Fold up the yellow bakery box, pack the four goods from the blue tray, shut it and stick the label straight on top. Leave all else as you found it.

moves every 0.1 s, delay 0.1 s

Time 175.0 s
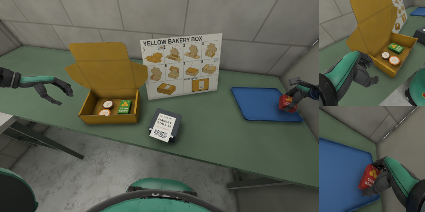C552 R657608340510599502555493583085t515496625i521598627m504594625r488595621l473594607e627540236 L396593335537591480453500412040t515481624i521426625m504426625r487425621l472423610e372528244 E504546

R447480498500495500500
R438492498499494500500
R436496497499494500500
R435497497499494501500
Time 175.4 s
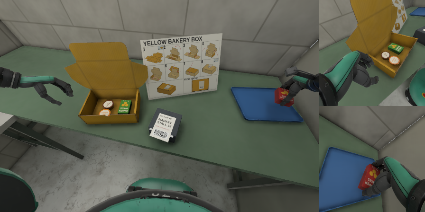C552 R635599340510599503550492586085t515496625i521598627m504594625r488595621l473594607e628537233 L396593335537591480453500412040t515481624i521426625m504426625r487425621l472423610e372528244 E504546

R435497497500494501500
R435497497500494501500
R436497497499494500500e497505517
R436497497499494500500
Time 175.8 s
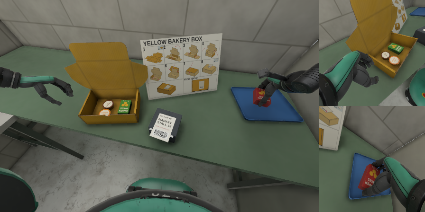C552 R608598338509599504543492590085t515496625i521598627m504594625r488595621l473594607e627540237 L396593335537591480453500412040t515481624i521426625m504426625r487425621l472423610e372528244 E504546

R437496498500494500500
R436497497499494501500
R436497497499494500500
R436497497500494500500
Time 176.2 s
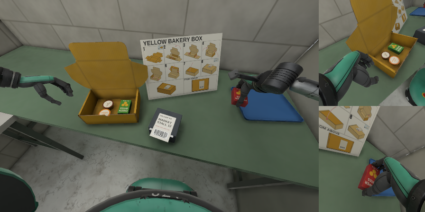C552 R581597337509600505535493593085t515496625i521598627m504594625r488595621l473594607e623545248 L396593335537591480453500412040t515481624i521426625m504426625r487425621l472423610e372528244 E504546

R436497497500494500500
R437496497500494500500e477515539
R437496497499495500500e473513541
R436496497499494500500e468513541
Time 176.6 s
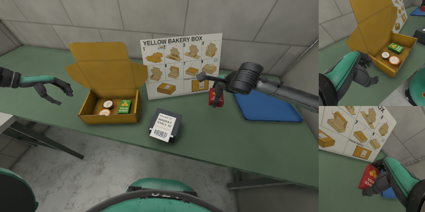C552 R555595336509599506527492596085t515496625i521598627m504594625r488595621l473594607e614551264 L396593334537591480453500412040t515481624i521426625m504426625r487425621l472423610e372528244 E504546

R436497497500494500500e463513539
R436497498500494501500e459511537
R436497498500494501500e456509535
R437497500500494500500e453507532
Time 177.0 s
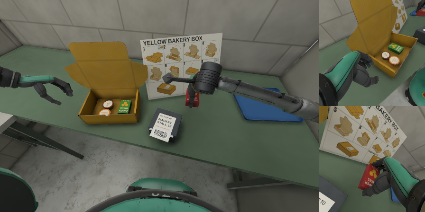C552 R528594336508600506519493598085t515496625i521598627m504594625r488595621l473594607e597556280 L396593335537591480453500412040t515481624i521426625m504426625r487425621l472423610e372528244 E504546

R437499500500494500500e450505529
R436499501500493500500e449503524
R436500502500493500500e447501520
R436500503500493501500e447499516
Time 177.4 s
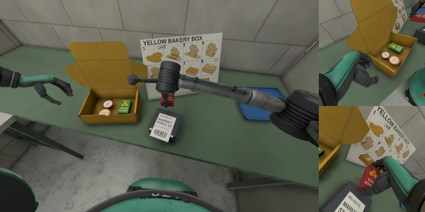C552 R501594336508599506510493599085t515496625i521598627m504594625r488595621l473594607e575558291 L396593335537591480453500412040t515481624i521426625m504426625r487425621l472423610e372528244 E504546

R437501503501493501500i499500500m501494500r500496501l499500500e447498512
R437501504501493501500e446497508
R437501505501493501500e446491505
R438505505500493501500t499510501r500497500e446489501
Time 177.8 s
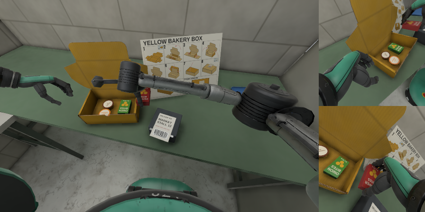C552 R475594338507600507500493600085t515496625i521599626m504594625r487595622l473593608e553556295 L396593334537591480453500412040t515481624i521426625m504426625r487425621l472423610e372528244 E504546

R442509505500493501500e449493496
R458522505e462502492
R477534505501498501500
R491537505
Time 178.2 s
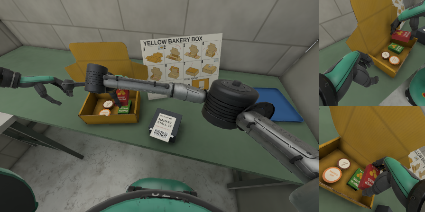C552 R454601340507600507493493600085t515496625i521599626m504594625r487595622l472592608e536556292 L396593335537591480453500412040t515481624i521426625m504426625r487425621l472423610e373528244 E504546

R498533504
R501527502
R500520501
R500511500
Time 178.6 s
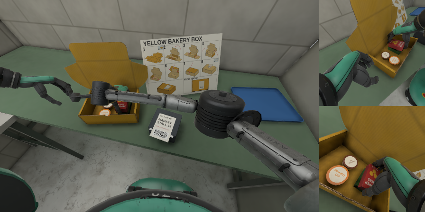C552 R452614341506600508492493599085t515496625i521599626m504594625r487595622l472592608e534560290 L396593335537591480453500412040t515481624i521426625m504426625r487425621l472423610e372528244 E504546

hold
hold
hold
Rt499505501m500497500r500498500l500501500
R501500500t500501500i500501500m500500501r500500501l500500501
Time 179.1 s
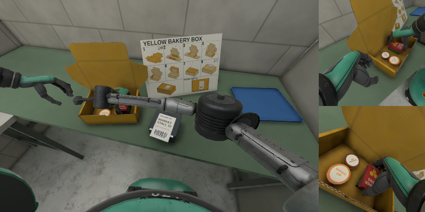C552 R452615341506599508492492599086t515496624i520599626m504595626r487595622l472593608e534561290 L396593335537591480453500412040t515481624i521426625m504426625r487425621l472423610e372528244 E504546

Rt500499500m500501500r500501500l500501500
R501499500t500499500i500502500m500502500r500502500l500501499
Rt500498500r500502500l500503499
R501496500t500498500m500503500r500503500l500503499
R501483500t500494499i500503499m500510500r500508500l500507497
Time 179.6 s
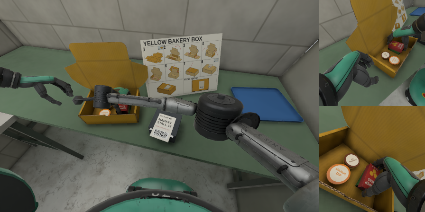C552 R452615341506600508492492599091t515493624i520601626m504597626r487598622l472596607e534561290 L396593335537591480453500412040t515481624i521426625m504426625r487425621l472423610e372528244 E504546

R502470500i500504499r500508500l500509495e504486507
R506462499500499500500r500507500e510483510
R513462499499498501500i501502499e519480513
R528471497499495502500e539484513
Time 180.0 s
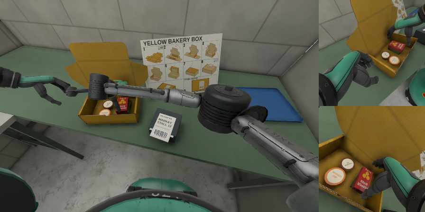C552 R455601340505600508491493599096t515488623i521604625m504606626r487607622l473601604e539554294 L396593334537591480453500412040t515481624i521426625m504426625r487425621l472423610e372528244 E504546

R543481496498493504500i500501500e556491510
R551489495498492505500i500504499e566499503
R553493495498491505500r501500500
R552495495498491505500
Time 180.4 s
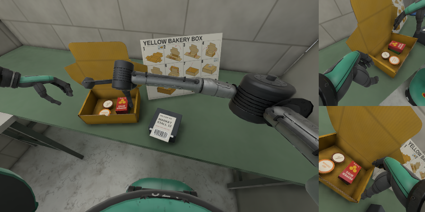C552 R473595339498600506480493598096t515488623i521605624m504606626r487607622l473601604e564552295 L396593335537591480453500412040t515481624i521426625m504426625r487425621l472423610e372528244 E504546

R552495496497491505500
R552495496497491505500
R552494496498491506500
R552495495498491506500
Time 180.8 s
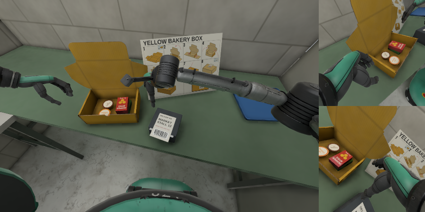C552 R495593337489599502468494595096t515488623i521605625m504606626r488607622l473601604e589553286 L396593335537591480453500412040t515481624i521426625m504426625r487425621l472423610e372528244 E504546

R552495495498491505500
R548495496498492504500
R540495497499493504500
R524497498499496503500
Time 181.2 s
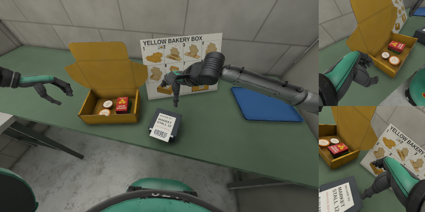C552 R514591335483598499458494590096t515488623i521605625m504606626r488607622l473601604e608551272 L396593335537591480453500412040t515481624i521426625m504426625r487425621l472423610e372528244 E504546

hold
hold
hold
hold
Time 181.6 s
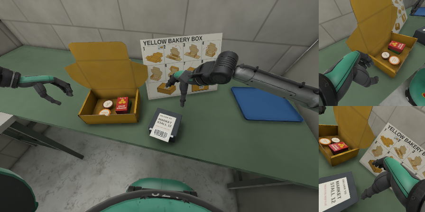C552 R516591334482598498457494590096t515488623i521605625m504606626r488607622l473601604e610551271 L396593335537591480453500412040t515481624i521426625m504426625r487425621l472423610e372528244 E504546

hold
B499504501
B496511503
R499499500 B493520505
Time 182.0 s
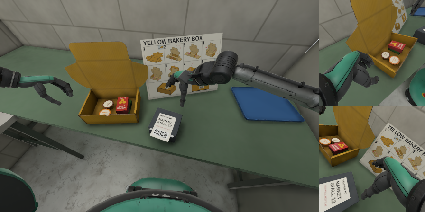C552 R516591334481598497457494590096t515488623i521605625m504606626r488607622l473601604e608551270 L395593334536591480453499412040t515481624i521426625m504426625r487425621l472423610e371528244 E504546

L496501499500500499500 B491527506
B489534508
B487539509
B486543510
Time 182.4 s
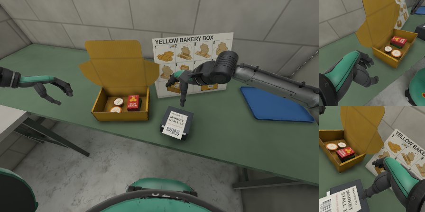C552 R516590334482598497457494590096t515488623i521605625m504606626r488607622l473601604e609551270 L395593335537591480453500412040t515481624i521426625m504426625r487425621l472423610e372528244 E504546

B485545511
B485547511
B484547511
B485545511
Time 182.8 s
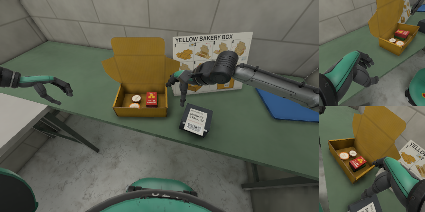C552 R516590334482598498457494590096t515488623i521605625m504606626r488607622l473601604e610551271 L396593335537591480453500412040t515481624i521426625m504426625r487425621l472423610e372528244 E504546

B486541510
B488537509
B490532507
B492525506
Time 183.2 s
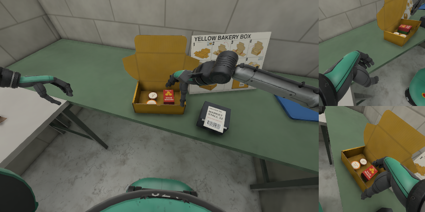C552 R516590335482598498457494590096t515488623i521605625m504606626r488607622l473601604e610551271 L396593335537591480453500412040t515481624i521426625m504426625r487425621l472423610e373528245 E504546

B494517504
B497508502
hold
hold
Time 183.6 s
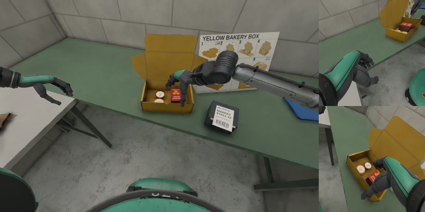C552 R516590335482598498457494590096t515488623i521605625m504606626r488607622l473601604e610551271 L396593335537591480453500412040t515481624i521426625m504426625r487425621l472423610e373528245 E504546

hold
hold
hold
hold
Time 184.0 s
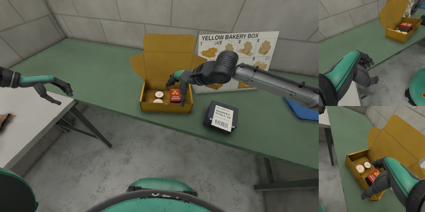C552 R516590334482598498457494590096t515488623i521605625m504606626r488607622l473601604e610551271 L396593335537591480453500412040t515481624i521426625m504426625r487425621l472423610e372528244 E504546

hold
hold
hold
hold
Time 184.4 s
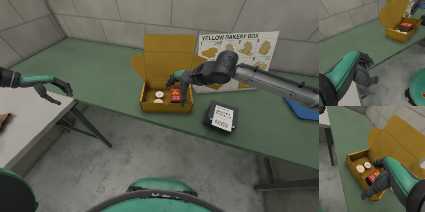C552 R516590334482598498457494590096t515488623i521605625m504606626r488607622l473601604e609551271 L396593335537591480453500412040t515481624i521426625m504426625r487425621l472423610e372528244 E504546

R500498500 L500499500
R500492500e497505497 L500493500e500498498
R500484500501500500500e493506494 L500483499e499494496
R500477499e491502492 L500475499501500500500e499490495
R500474498e490499493 L500473499e500488496
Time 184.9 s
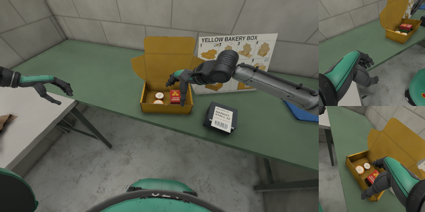C551 R516590336482598498457494590096t515488623i521605625m504606626r488607622l473601604e607556270 L395592336537591480453500412040t515481624i521426625m504426625r487425621l472423610e372530244 E504546

R500476499e490498494 L500476499e500489498
R500481501e490498494 L500481500e500491498
R501487502e490499492 L501487501e501494500
R501495501499500500500e491503493 L500496500499500500500
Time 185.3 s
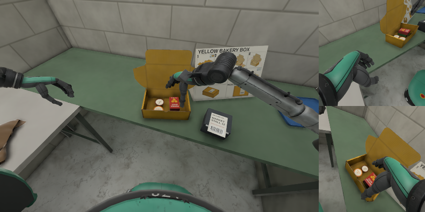C549 R517590339482598498457494590096t515488623i521605625m504606626r488607622l473601604e604565271 L396592339537591481452501412040t515481624i521426625m504426625r487425621l472423610e373535247 E504546

Re495504496 L500500500
hold
hold
hold
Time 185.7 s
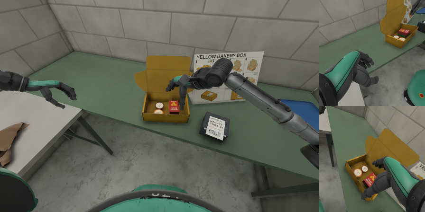C549 R517593340482598497457495590096t515488623i521605625m504606626r488607622l473601604e602569271 L396595340537591480452500412040t515481624i521426625m504426625r487425621l472423610e373539248 E504546

R505488506503504499500t500503501i500496501m500497500r500496500l499496502 L517502503502503502500t500497500i500503500m500502500r500503500l500502500
R510477513506508498500t500508501i500491501m500491500r500491500l499492504 L535505505505507503500t500495500i500504500m500504500r500504500l500504500
R513470518508511498500t500511501i500489500m500489500r500489500l500489505 L548508507507510503500i500504500r500504500
R514469520508512498500t500512500i500492499m500489499r500489500l500488503 L552509508507510504500t499496500i500504500m500504500r500504500l500504500
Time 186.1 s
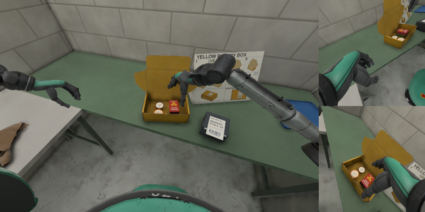C549 R520587344483599504463490593090t515494624i521597626m504600626r488601622l472594607e602567272 L405597342533592482447502415034t516477624i521429625m504428625r487428621l472426610e374543249 E504546

R514468521508512497500t499511500i500492499m500489500r500489500l500488501 L553509509507510504500t499496500i500504500m500504500r500504500l500505500
R515467521509512497500t500512500i500489500m500488500r500489500l500489500 L553509509507511504500t500496500i500504500m500504500r500504500l500505500
R515466521509512497500t500513500i500488500m500488500r500489500l500497499 L553510508507511504500t500496500i500504500m500504500r500504500l500505500
R514467522509512497500t500512500i500488500m500488500r500489500l500496500 L554509508508511504500t500496500i500504500m500504500r500504500l500506500
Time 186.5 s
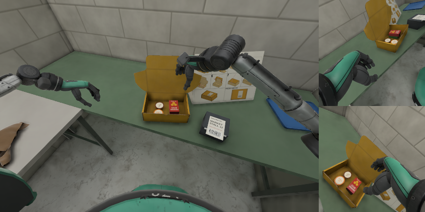C549 R526573353489598519480479596062t515508624i521585625m504586625r488586622l473580609e601562276 L427601345525596486434506425024t515473624i521434625m504433625r487433621l472432610e378555255 E504546

R511469524508512497500t500509500i500495500m500495500r500490500 L553509508508510504500t500496500i500504500m500504500r500504500l500506500
R506472526508511498500t500503500i500495500m500495500r500495500 L553509508507510503500t500496500i500504500m500504500r500504500l500506500
R498477530507509498500t500502500m500496500r500497500 L553510508507511503500t500496500i500504500m500504500r500504500l500506500
R491483533505507498500t500508498i500494499m500496499 L553510508508511504500t500496500i500504500m500504500r500504500l500506500e522518524
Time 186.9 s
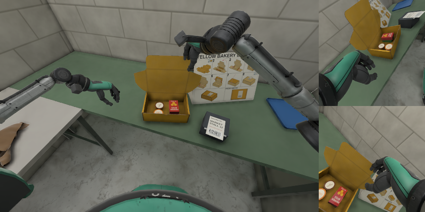C549 R530561365497595531494469595043t515518624i521576625m504577625r488576622l473577609e595558283 L449605349518598493423510437015t515468624i521439625m504438625r487438621l472439610e386565265 E504546

R482490533503504499500t500501500i500499500m500498500 L553510508508511504500t500496500i500504500m500504500r500504500l500506500
R476496532 L552509507507510504500t500496500i500504500m500504500r500504500l500505500
R475500530501501500500t500497501 L548509506507509503500t500496500i500505500m500504500r500504500
R477502526e475491514 L541507506506508503500t500496500i500505500m500504500r500504500
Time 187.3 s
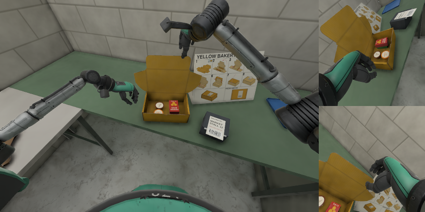C549 R523557378500594534499466594039t515520624i521574625m504574625r488575622l473577609e583555291 L470609353511599501414510451005t515463624i521444625m504443625r487443621l472446610e397572274 E504546

R485501515 L525504503504505502500t500496500i500505500m500504500r500504500
Lt500495500i500504500m500504500r500504500
L501499499t500495499i499503499m500501500
R500500499 Lt502480492i499511495m501505498
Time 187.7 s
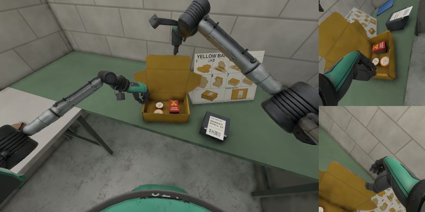C549 R518557384500594534499466594039t515519624i521574625m504574625r488575622l473577609e579553293 L479611354509599505411510456000t515459625i521448626m504448625r487448621l472447610e401573277 E504546

Lt503475489i498515494m501506497
Lt502485494i499510496m500504498
Lt501496498i500505498m500501500
Lt501500500i502504499m500500501
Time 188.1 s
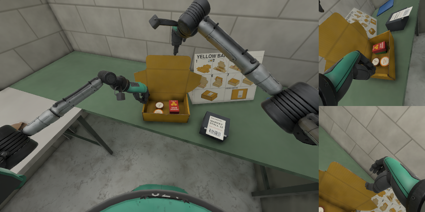C549 R518558384500594535499465594039t515519624i521574625m504574625r488575622l473577609e579553293 L479611354509599505411511456000t514455623i520448626m504449624r487449621l472447610e401573277 E504546

R500504500t500506500i500495500m500495500r500494500l500495500 L499501500t501500499i501503499
R499511501 L499505502i500503499
R499518501i500495500m500495500r500494500l500495500 L499508503
R499520501t500505500i500495500m500495500r500494500l500495500 L500508503m500500499
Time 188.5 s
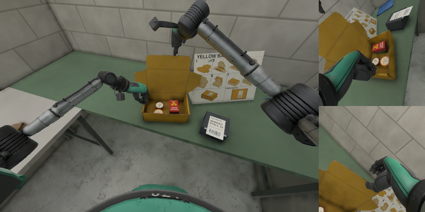C549 R517561384500594535499465594030t515524625i521570625m504570625r488570622l473572609e579555293 L479612355509599505411511456000t514458623i522449626m504449625r487449621l472447610e401574278 E504546

R500521500500499500500t500504500i500495500m500495500r499494500l500495500 L500507503
R500520500t500504500i500495500m500495500r499494500l500495500 L500507502
R500515499t500505500i500495500m500495500r500494500l500495500 L499508502
R501507499i500495500m500495500r500494500l500495500 L499508502
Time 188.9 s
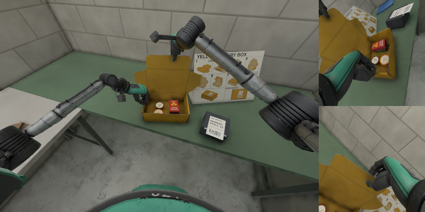C549 R517569384500594534498466594020t515529625i521564625m504564625r487563622l473567609e580559291 L479615356509599505411511456000t514458623i522449626m504449624r487449621l472447610e402575277 E504546

Rt500505500i500495500m500495500r500494499l500495500 L499508503t501497499
R500500500t500505500i500495500m500495500r500494499l500495500 L499508503
Rt500505500i500495500m500495500r500494500l500495500 L500507503
Rt500505500i500494500m500495500r500495500l500495500 L499510503t502481493i499511496m500503499r500504500l500504500
